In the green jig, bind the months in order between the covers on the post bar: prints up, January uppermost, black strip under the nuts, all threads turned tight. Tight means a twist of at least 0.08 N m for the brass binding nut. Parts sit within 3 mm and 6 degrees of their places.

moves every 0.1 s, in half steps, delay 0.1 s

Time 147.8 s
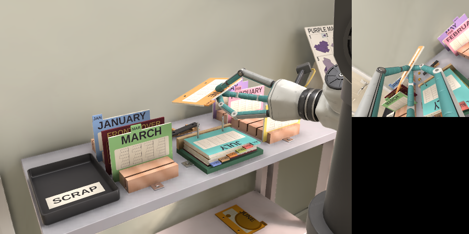C521 R528553420437509577518598504000t500492699i505503698m497503699e624511297

R526568455483528525500
R520556462485522520500
R511534475490514511500
hold
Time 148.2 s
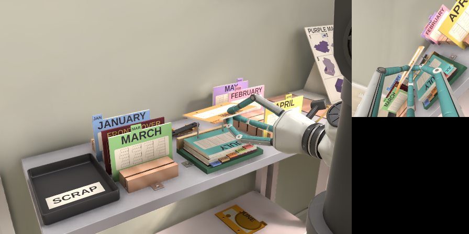C521 R532562415447508584506600494000t500492700i505504698m497503699e623510295

R500504496t500522491i478487489m521486488
hold
hold
hold
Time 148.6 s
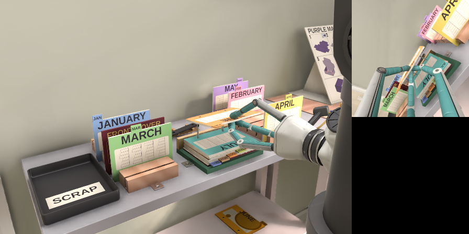C521 R533564414448509585505600492000t500493699i505504698m497504699e622510293

hold
hold
R495498502
hold
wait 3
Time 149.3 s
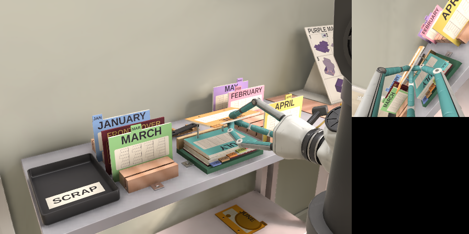C521 R533564414448509585505600492000t500493699i505504698m497504699e622510293

R498504501503500503500e510504517
R496510502504500505500
R496518502508498507500
R497520503508498507500
R498522501507498506500
